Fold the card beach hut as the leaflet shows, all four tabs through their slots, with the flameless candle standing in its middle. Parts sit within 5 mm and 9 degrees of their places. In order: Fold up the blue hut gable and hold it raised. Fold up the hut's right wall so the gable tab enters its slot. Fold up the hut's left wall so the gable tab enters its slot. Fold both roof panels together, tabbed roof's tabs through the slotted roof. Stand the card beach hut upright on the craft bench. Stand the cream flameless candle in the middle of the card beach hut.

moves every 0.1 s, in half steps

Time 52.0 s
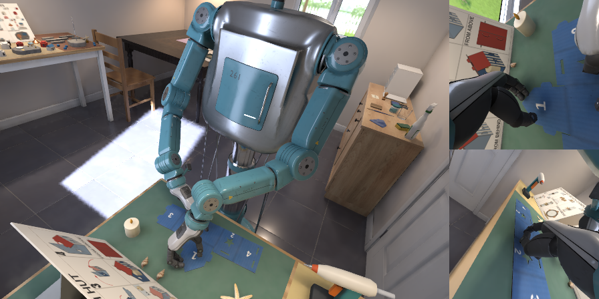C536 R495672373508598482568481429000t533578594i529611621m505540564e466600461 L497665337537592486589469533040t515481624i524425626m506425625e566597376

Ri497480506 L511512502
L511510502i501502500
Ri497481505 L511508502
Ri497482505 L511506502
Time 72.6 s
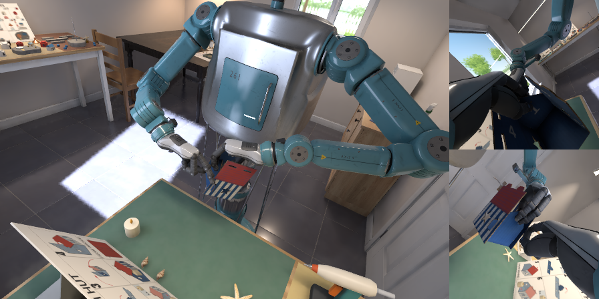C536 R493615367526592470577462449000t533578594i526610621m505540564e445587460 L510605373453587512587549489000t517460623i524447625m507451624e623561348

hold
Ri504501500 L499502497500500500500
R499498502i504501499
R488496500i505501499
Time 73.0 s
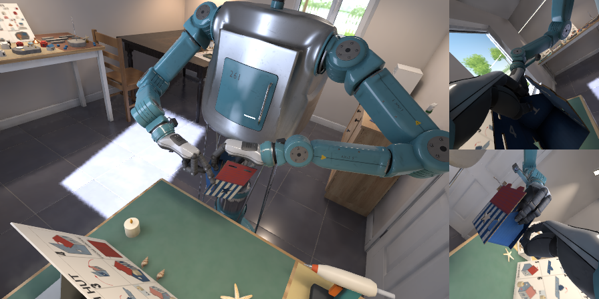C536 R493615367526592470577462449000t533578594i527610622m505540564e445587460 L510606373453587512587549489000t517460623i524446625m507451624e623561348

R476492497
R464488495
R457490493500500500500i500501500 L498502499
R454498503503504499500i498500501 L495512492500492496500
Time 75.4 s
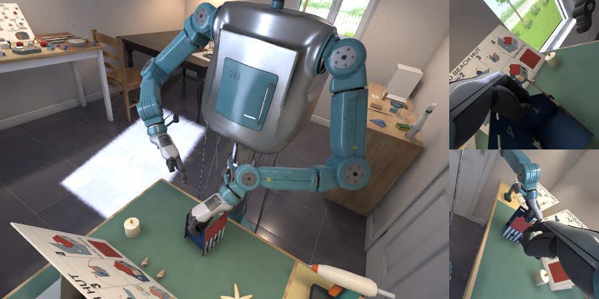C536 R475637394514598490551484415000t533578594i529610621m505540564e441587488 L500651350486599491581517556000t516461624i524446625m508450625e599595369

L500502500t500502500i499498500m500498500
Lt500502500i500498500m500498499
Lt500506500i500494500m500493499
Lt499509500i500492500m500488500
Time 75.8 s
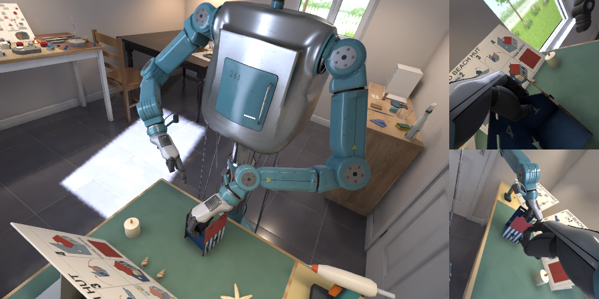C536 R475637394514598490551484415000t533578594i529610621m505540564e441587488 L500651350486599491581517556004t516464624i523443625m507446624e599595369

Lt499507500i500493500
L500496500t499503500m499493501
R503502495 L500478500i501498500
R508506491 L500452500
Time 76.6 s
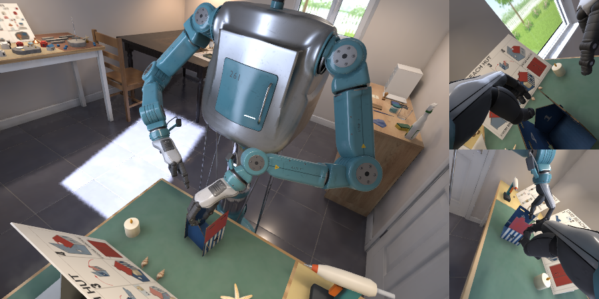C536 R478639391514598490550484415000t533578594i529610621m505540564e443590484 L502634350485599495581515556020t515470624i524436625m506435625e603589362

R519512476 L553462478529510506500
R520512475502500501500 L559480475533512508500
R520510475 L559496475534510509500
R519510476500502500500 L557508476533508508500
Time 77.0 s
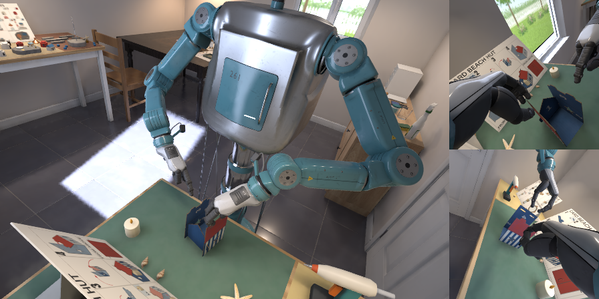C536 R482641385514599491550485415000t533578594i529610621m505540564e446592479 L514628346480596519585507552020t515470624i524436625m506435625e617576355

R517510480 L546528481522506506500
R514508485 L535546488514504504500
R510506487 L525556497
R509506489 L517552499
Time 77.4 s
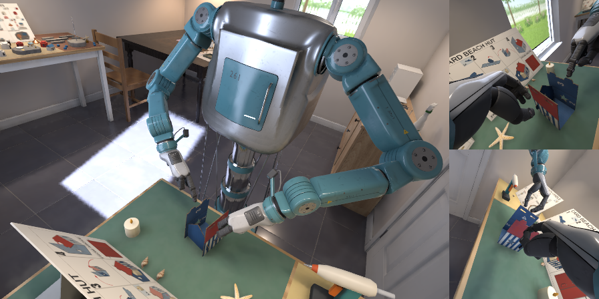C536 R485643382514599490549485414000t533578594i529610621m505540564e449594475 L522637343478593531587504550020t515470624i524436625m506435625e622572354

L509532501
R502500497
L500502500
R500500500
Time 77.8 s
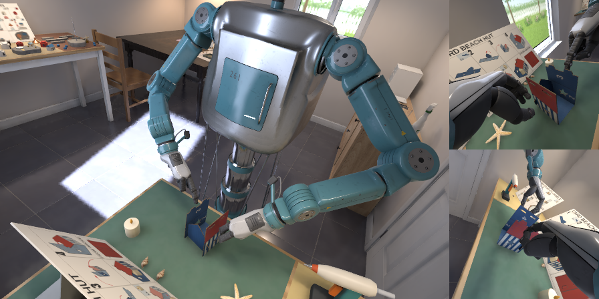C536 R486643381514599490549485414000t533578594i529610621m505540564e449594474 L523641344478593531587504550020t515470624i524436625m506435625e621573355

hold
hold
R496500484500486500500 L494500522500486500500
R493498468499474502500 L488498539500474500500
R502498466499478502500 L484498535500480500500
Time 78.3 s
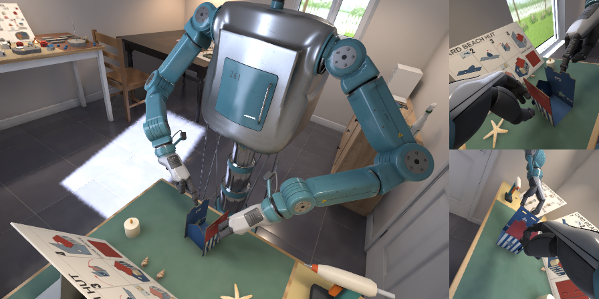C536 R485643377514599491557485419000t533578594i529610621m505540564e448592469 L522641348476593529582504558020t515470624i524436625m506435625e622577359

R514504476 L483500520500492500500
R517508483 L485504514
R518508485 L487506513
R514510488 L488508512
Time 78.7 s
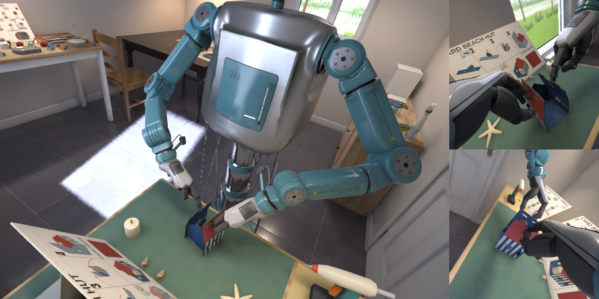C536 R488645373514599492560485422000t533578594i529609622m505540564e450593464 L519641351475593528579504561020t515470624i524436625m506435625e621581362

R512512488 L489508510
R507512492 L493506508
R506508494 L497504505
R504506498 Lt500500501i500500501
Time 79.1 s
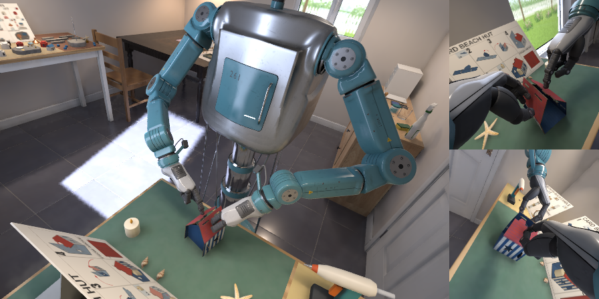C536 R490646371515599492560484422000t533578594i529610621m505540564e452593462 L517642353474593528579504561020t515470624i524436625m506435625e619582363

Ri500501500 L499502502
hold
hold
hold
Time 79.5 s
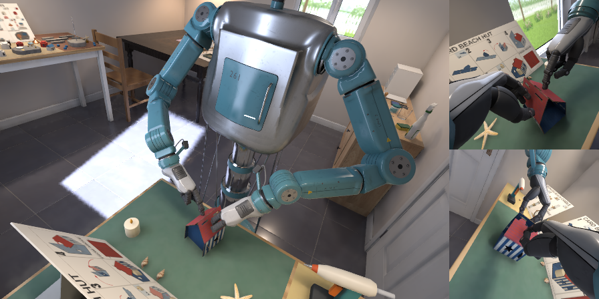C536 R491647371514599492560485422000t533578594i529610622m505540564e452593461 L517642353475593528579504561020t515470625i524436626m506435625e619583363

Ri500501499
R501502498 L497502501
R502504497i500500499 L496502502i499499499
R502504497 L496504502
L495504504
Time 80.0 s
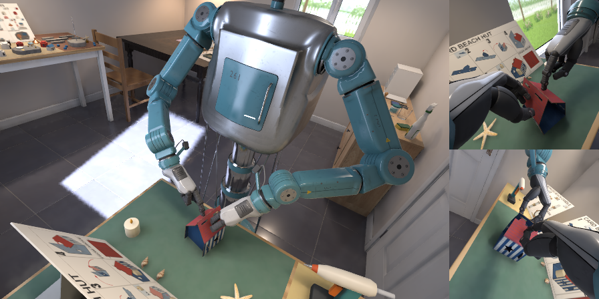C536 R491647371514599492560484422000t533578594i529610621m505540564e453593461 L516643353475593528579504561019t515470625i523436625m506435625e619583363

Ri500499501 L497506505
L497506505
Ri500499501 L495506504i501499501
L494508506
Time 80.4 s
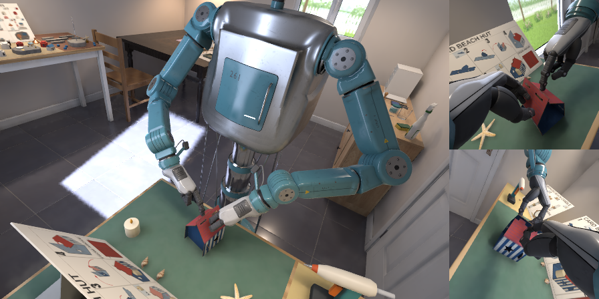C536 R491647371515599492560484422000t533578594i529610621m505540564e453593461 L516644354474593528579504561020t515470625i523436625m506435625e618584364

R500502500 L495508504i501499501
L497506505
Ri500501500
Ri500501500 L498504503i501497501
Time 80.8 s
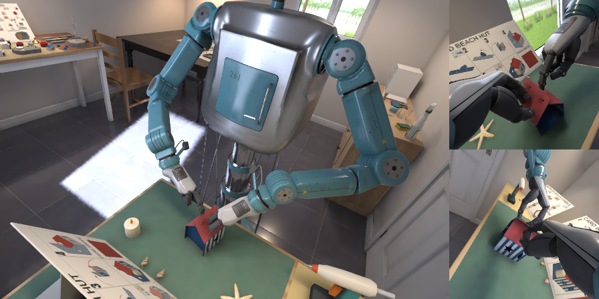C536 R491647371515599491560484422000t533578594i529609622m505540564e453593461 L515644354474593527579504561019t515470625i523437625m506435625e618585364

hold
R501502498
R500500500 L501502503
R490488508i500502499 L508490495
R483476517 L516476484i501497500
R478468522i500500499 L522466476i500500499
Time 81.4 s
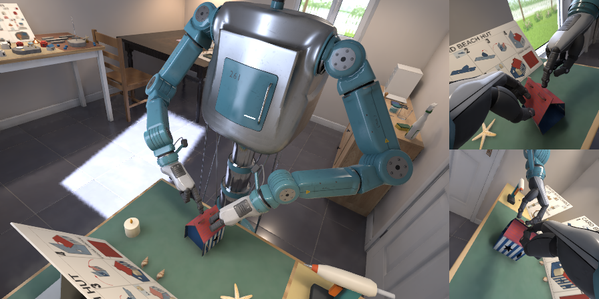C536 R489645373514599492560484422000t533578594i529611621m505540564e451593463 L517642353475593528579504561021t515470625i524434626m506435625e619583363

R479472520i500499500 L522468478499500502500i500501499
R486482512 L514482485
hold
Li499501500
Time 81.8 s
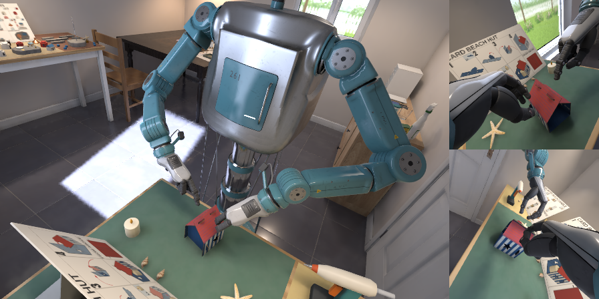C536 R486641375514599492560485422000t533578594i529610621m505540564e448592466 L520638350474593527579505561020t515470625i524435625m506435625e622579361

L500500500
hold
B499500498
B499500494
B500500490
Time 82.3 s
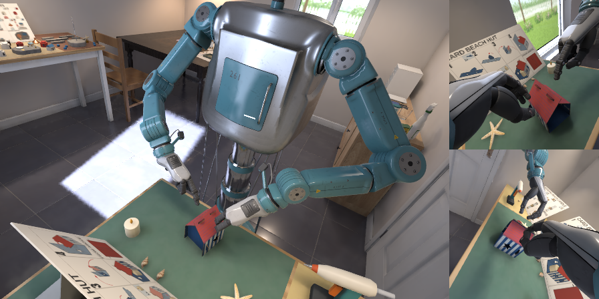C536 R486641376514599492560485421000t533578594i529610621m505540564e448592467 L519638350474593528580505560020t515470625i523436625m506435625e622579361

B500500487
B499500485
B499500485
B499500487
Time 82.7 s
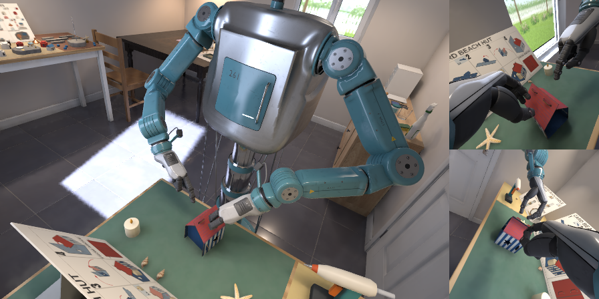C536 R483641379514599491556485419000t533578594i529610621m505540564e449592471 L515638352475593529582504556020t515470625i523436625m506435625e618579357

B500500489
B500500492
hold
hold
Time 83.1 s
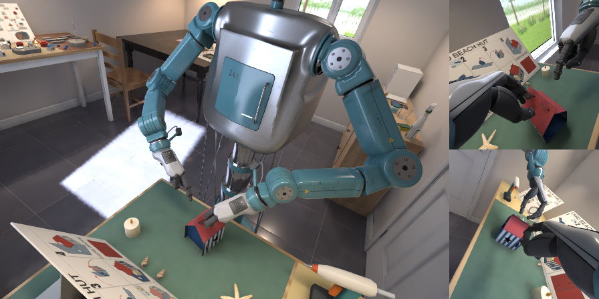C536 R481641380514599491554485417000t533578594i529610621m505540564e450592474 L512638352476593529584504554020t515470625i523436625m506435625e616579356

B500500500
B500500499
B500500498
B500500497
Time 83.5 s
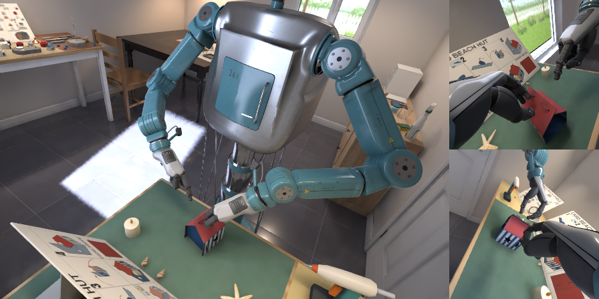C536 R481641380514599491554485417000t533578594i529610621m505540564e450592474 L512638352476593529584505554020t515470625i523436625m506435625e615579356

B500500497
B500500496
B500500496
B499500495
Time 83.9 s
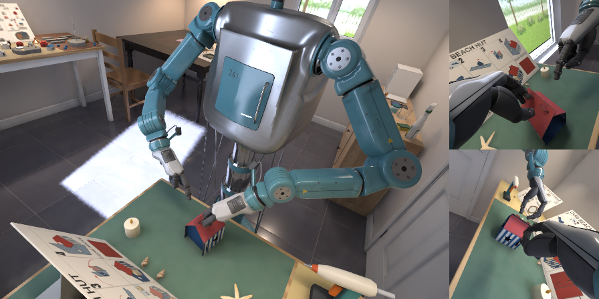C536 R480641381514599490553485417000t533578594i529610621m505540564e450592475 L511638353476593530584505553020t515470625i523436625m506435625e614579355

B499500495
B500500494
B500500494
B500500494
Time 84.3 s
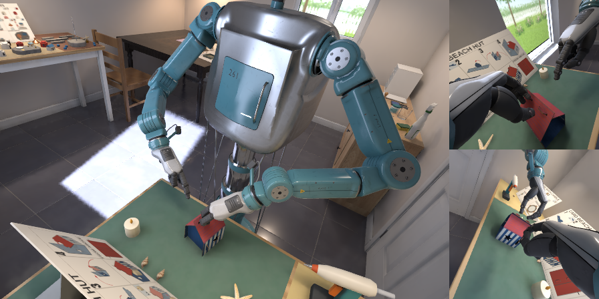C536 R479641382513599490552485416000t533578594i529610621m505540564e450592477 L510638354477593530585505552020t515470625i523436625m506435625e613579354

B500500493
B500500492
B499500492
B499500493
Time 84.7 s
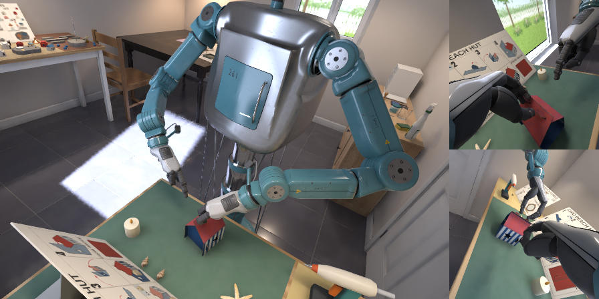C536 R477641384513599490550485415000t533578594i529610621m505540564e451592479 L507638355478593531587505550020t515470625i523436625m506436625e611579352

B500500492
B500500492
B500500491
B499500491
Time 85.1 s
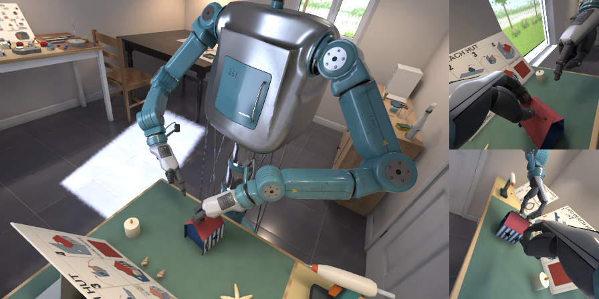C536 R476641386513599490548485413000t533578594i529610621m505540564e452592481 L505638355478593531588505548019t515470625i523436625m506438624e608579351

Lm500497502 B499500491
B500500492
L499504502501500498500m500495503 B500500491
B500500491
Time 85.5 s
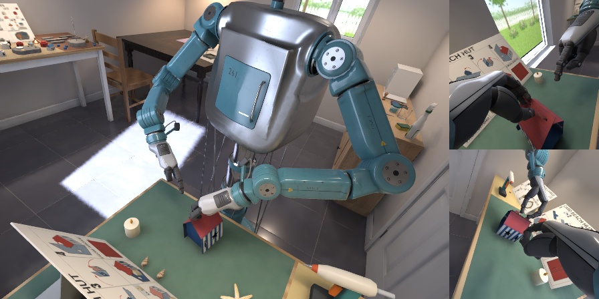C536 R474641388513599489545485412000t533578594i529610621m505540564e453592484 L503637357479593532589505545018t515470625i523436625m506439623e606579349

Lm500493504 B499500491
B499500492
Lm500492504 B500500492
Lm500491504 B500500492
